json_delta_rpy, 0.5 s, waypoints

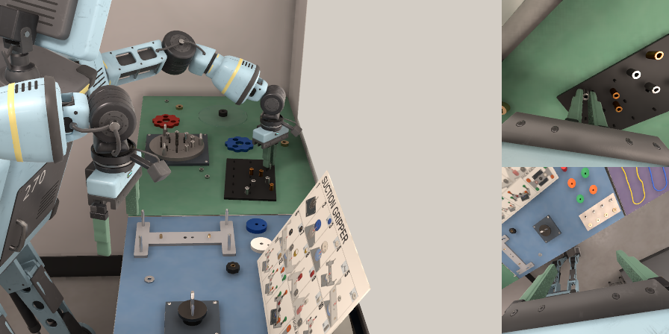R 436 -345 390, 0 0 -100, 0 -100 0, 110. L 519 576 32, 0 0 -100, -52 -86 0, 11. Base. Camera 833 -1208 1047, -18 85 -50, 97 23 4

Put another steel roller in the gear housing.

{"left": {"position": {"x": -42.6, "y": 5.9, "z": 62.2}, "grip": 0.00}, "base": {"forward": -0.2, "left": 0.2, "turn_left": 0.0}}
